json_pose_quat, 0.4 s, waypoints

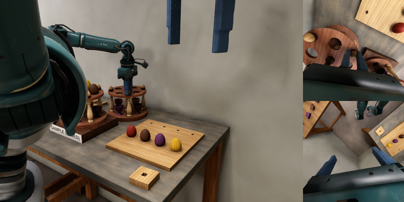R 298 -291 456, 0 0 -100, 0 100 0, 110. L 461 449 148, -1 0 -100, -77 -64 1, 20. Base. Camera 67 -613 492, 41 85 -33, 90 -44 -1
{"right": {"position": [0.298, -0.291, 0.456], "rotation": [0.000, 0.001, 1.000, 0.000], "gripper": 0.110}, "left": {"position": [0.461, 0.449, 0.148], "rotation": [0.002, 0.906, -0.423, -0.004], "gripper": 0.020}, "base": [0.000, 0.000, 0.000]}

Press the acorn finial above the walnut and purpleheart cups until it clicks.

{"left": {"position": [0.461, 0.448, 0.146], "rotation": [-0.003, 0.906, -0.423, -0.004], "gripper": 0.033}}
